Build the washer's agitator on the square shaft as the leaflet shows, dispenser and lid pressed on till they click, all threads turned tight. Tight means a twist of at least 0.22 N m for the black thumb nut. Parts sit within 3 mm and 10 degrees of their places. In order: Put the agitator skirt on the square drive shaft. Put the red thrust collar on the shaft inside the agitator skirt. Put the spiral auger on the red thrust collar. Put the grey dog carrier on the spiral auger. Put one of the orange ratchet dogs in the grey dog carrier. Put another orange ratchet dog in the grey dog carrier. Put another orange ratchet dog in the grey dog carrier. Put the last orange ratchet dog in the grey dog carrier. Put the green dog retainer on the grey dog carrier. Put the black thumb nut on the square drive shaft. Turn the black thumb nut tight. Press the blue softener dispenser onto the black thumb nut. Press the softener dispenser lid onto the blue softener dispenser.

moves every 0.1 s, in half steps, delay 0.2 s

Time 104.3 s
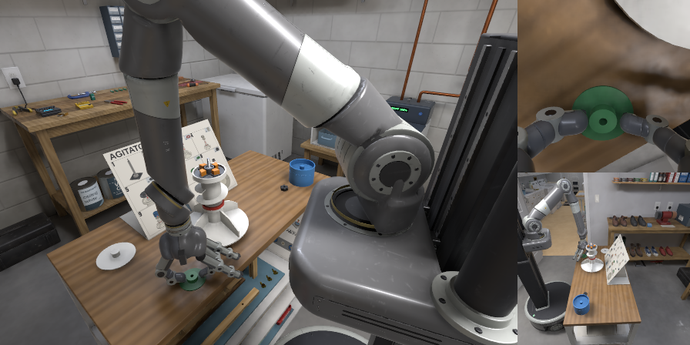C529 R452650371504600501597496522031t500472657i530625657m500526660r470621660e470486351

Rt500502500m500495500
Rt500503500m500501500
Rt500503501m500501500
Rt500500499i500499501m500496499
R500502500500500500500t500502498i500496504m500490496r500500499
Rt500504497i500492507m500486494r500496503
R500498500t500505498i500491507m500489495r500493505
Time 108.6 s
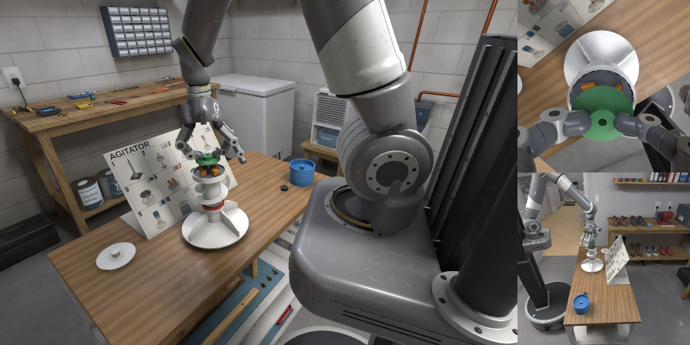C529 R462585421502600500597498522022t500475657i530594677m500520660r470594676e507458355

hold
hold
R502512501
R502524501
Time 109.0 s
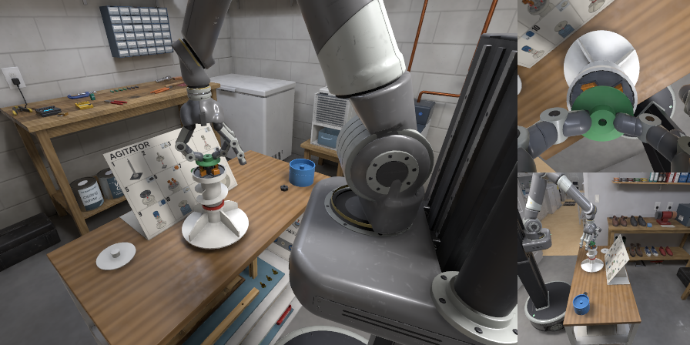C529 R462585421502600501597498522022t500475657i530594677m500520660r470594676e507458355

R500526500
R500520500
R501510498
hold
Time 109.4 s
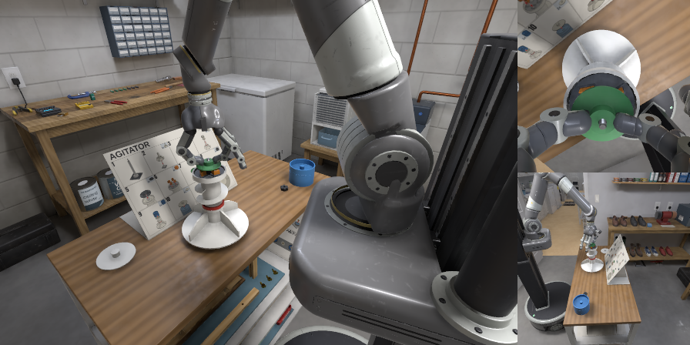C529 R462590421502600500597498522022t500475657i530594677m500520660r470594676e504460356

R500502500
hold
Rt500505498m500492497
Rt500502499m500497499
R500500500t500499500m500501500
Rt500498500m500502500
R500500500t500497500m500503500
Rt500496500m500504500
Rt500492501i500515492m500508500r500514493
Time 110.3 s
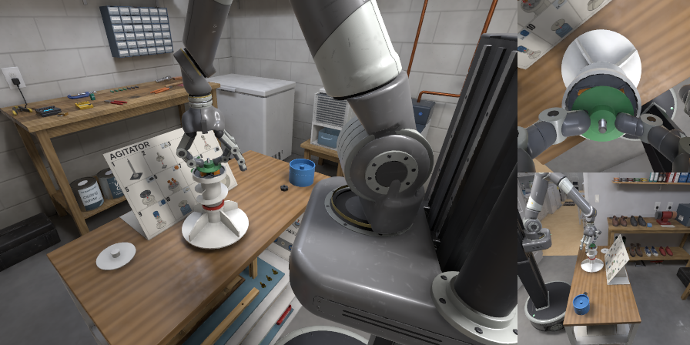C529 R462590421502600501597498522026t500473657i530594677m500522660r470594676e504460356

Rt500494501i500519489r500520489
Rt500495502i500522486m500504500
R500498500i500515489r500514490
R500482500500498500500t500497501i500512491m500501500r500513490
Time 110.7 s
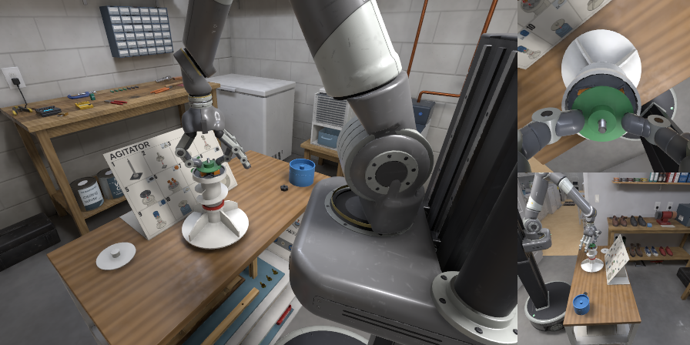C529 R462590421502600501597498522040t500467658i530613666m500530660r470612667e504460356

R502458501500496500500t500499501i500505496m500498499r500508494
R509442508500488500500t500502500i500496503m500494498r500498502
R518440517500480500500t500499499i500501499m500502500r500502498
R527454528498472499500t500501499i500503497
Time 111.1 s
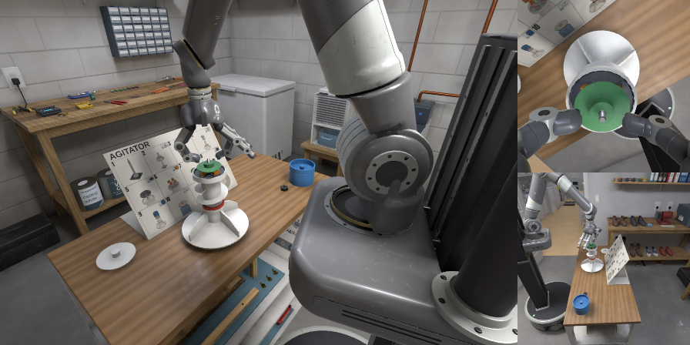C529 R462584421501600501597498525041t500465659i530623659m500529659r470623659e507458355

R538472537498468499500i500507493
R549492550500464500500i500505496
R559510559500460500500
R566528564501458498500
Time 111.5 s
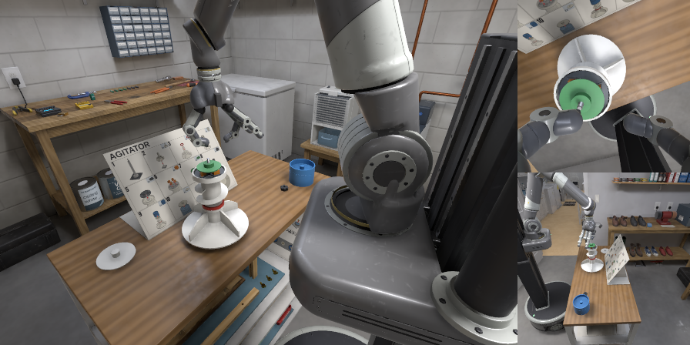C529 R469575428501600501589499546043t500465658i530619662m500531659r470624657e515455356

R566540564501456498500i500504496
R565546561500454500500
R562552561500454500500
R561556560500452500500i500504496
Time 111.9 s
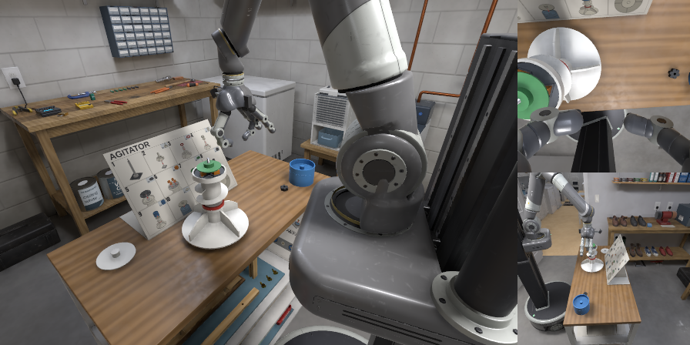C529 R486583444501600501565499576043t500466658i530622660m500532660r470624657e514458367

R559560559502452501500
R559562556502452501500
R557564555503450499500
R555568554503450499500
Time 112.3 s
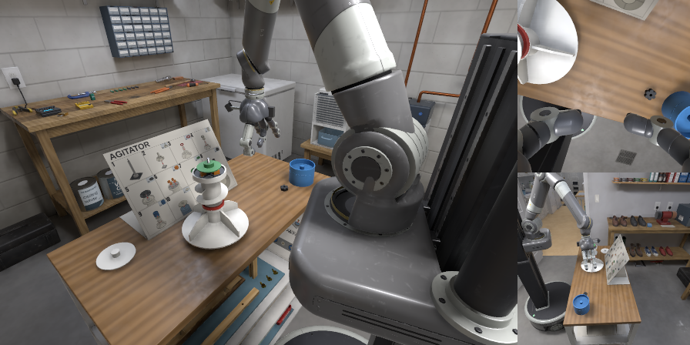C529 R498595455501600501536499593043t500466658i530621660m500532660r470624657e512462378

R552570552502452501500
R551572549502454501500
R550574548502456501500
R546578546502458501500
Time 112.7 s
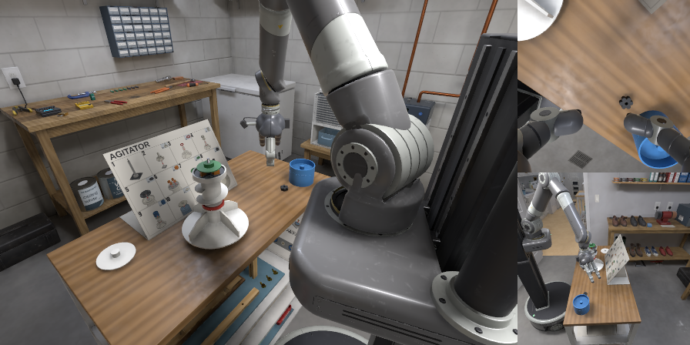C529 R511613468500600501494499600043t500466658i530621660m500532660r470624657e515472399

R543580543503460502500
R533576537503464502500
R525568527503466499500
R517556518503470499500
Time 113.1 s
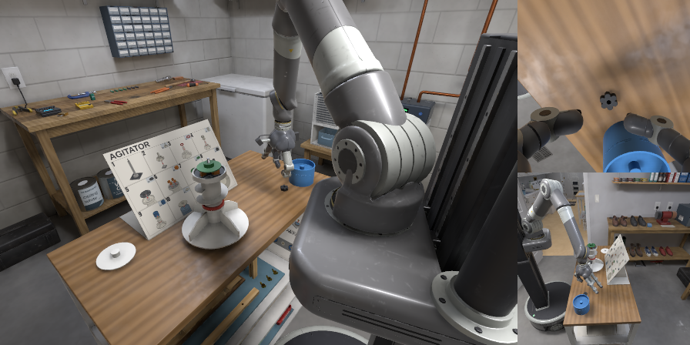C529 R521630478499600501464499593043t500466658i530621660m500532660r470624657e522484415

R508544510502474501500
R502524504502484501500
R500508500
hold
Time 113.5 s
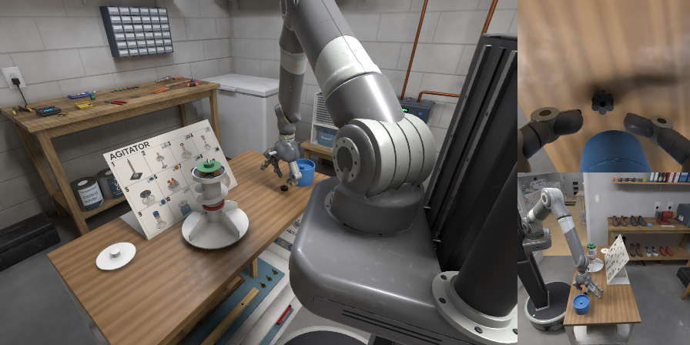C529 R524640480499600501447499585043t500466658i530621660m500532660r470624657e525490421

hold
R500512500
R498526499
R498534499
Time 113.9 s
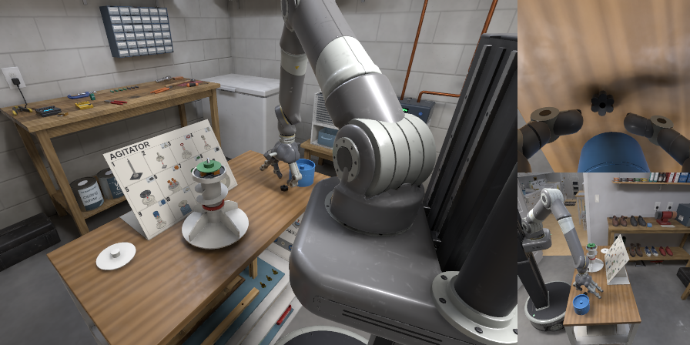C529 R524641480499600501447498585043t500466658i530621660m500532660r470624657e526491421

R500534500t500505500i500503497m500496501
R500532500t500506500
R500524500m500495500
R500514500t500504500m500495500
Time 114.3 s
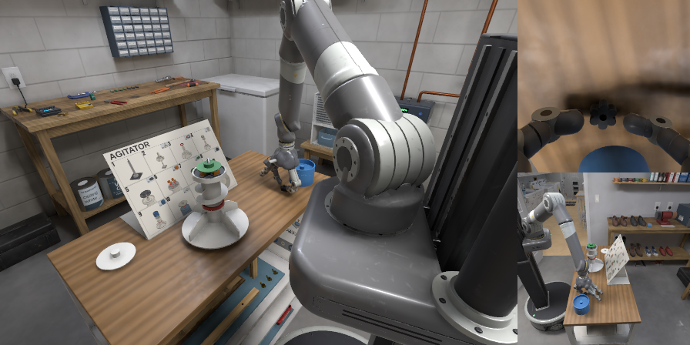C529 R524649480499600501447499585037t500469658i530621661m500529660r470624657e525497425

Rt500503500m500495500
Rm500495500
Rt500503500m500495500
Rt500499500m500499500
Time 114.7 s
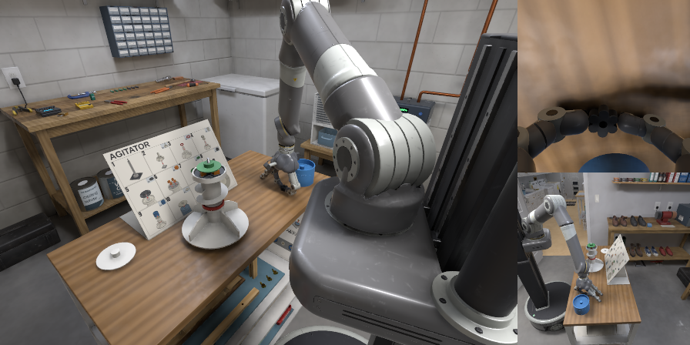C529 R524651480499600501447498585029t500473658i530620661m500524660r470624657e525498426

Rt500503498i500503498m500493496r500497503
Rt500507496i500499501m500486493r500495504
Rt500511494i500494504m500482490r500492506
R500496500t500510495i500492506m500484492r500492506
R500474500500498500500t500512496i500492506m500482492r500492506
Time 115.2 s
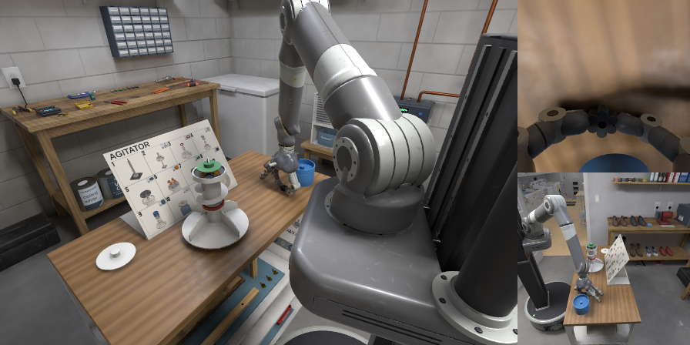C529 R524651480499600501447498585024t500474657i530621661m500521659r470621660e525498426

R499450497500492500500t500511496i500492505r500492505
R496424495500482500500i500492505r500492505
R493408493500472500500i500492505m500482491r500492505
R486402488498464499500i500492505r500493504
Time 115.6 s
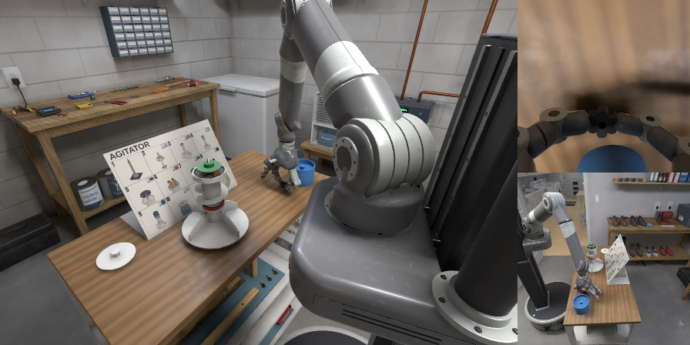C529 R523645480499600502445498583023t500475657i530611668m500521659r470612666e526494424

R480402479498458499500i500492505r500493504
R472402474498454499500r500494504
R466406468498452499500i500497501r500495503
R460410463498448499500i500499500r500494503
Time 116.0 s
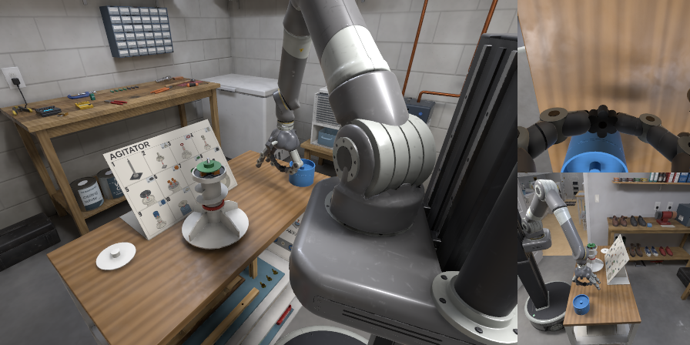C529 R520621476498600502422498562023t500475657i530600674m500521660r470602672e530476409

R456414458498444499500
R450420452498442499500i500497501
R448426448498440499500
R443430445498438499500
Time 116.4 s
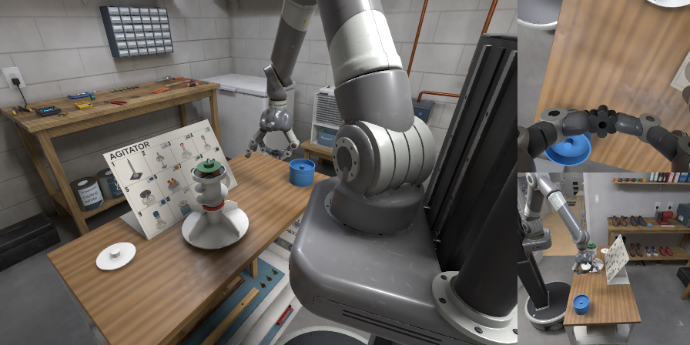C529 R511601468499600501403498526023t500475657i530598675m500521660r470596675e532464395

R438434441498438499500
R436442438497440498500
R433448435498438499500
R431454434498438499500
